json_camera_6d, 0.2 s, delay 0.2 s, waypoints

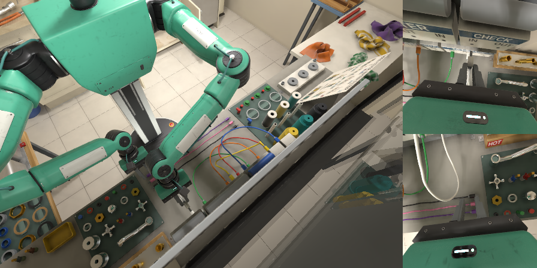R -237 174 794, 32 73 60, -77 57 -28, 24. L -66 245 673, 29 75 60, -82 52 -26, 13. Base. Camera 923, 0 -45 -89
{"right": {"position": [-0.237, 0.174, 0.794], "rotation": [0.549, 0.377, -0.746, -0.774, 0.566, -0.284], "gripper": 0.024}, "left": {"position": [-0.066, 0.245, 0.673], "rotation": [0.503, 0.413, -0.759, -0.815, 0.519, -0.258], "gripper": 0.013}, "base": [0.000, 0.000, 0.000]}

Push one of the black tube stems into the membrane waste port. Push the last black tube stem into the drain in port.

{"right": {"position": [-0.237, 0.175, 0.794], "rotation": [0.549, 0.378, -0.746, -0.775, 0.565, -0.284], "gripper": 0.024}, "left": {"position": [-0.067, 0.244, 0.672], "rotation": [0.509, 0.412, -0.756, -0.811, 0.525, -0.259], "gripper": 0.001}, "base": [0.000, 0.000, 0.000]}
